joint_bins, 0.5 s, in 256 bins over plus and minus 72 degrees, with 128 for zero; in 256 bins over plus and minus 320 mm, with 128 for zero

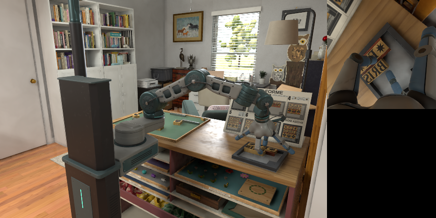R joints 6 77 55 57 -38 57 135, 415 -517 47, 34 -3 -94, -94 8 -34, 41, tips 0 -30 158, 124 0 139, 0 30 158, -124 0 139. Torso joints 592. Base. Camera -655 -725 500, 78 57 -26, 59 -81 -1

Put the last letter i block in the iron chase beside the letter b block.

113 134 112 136 136 144 123 65 128 128 128 128 128 128 128 128 128 128 128 128 128 128 128 128
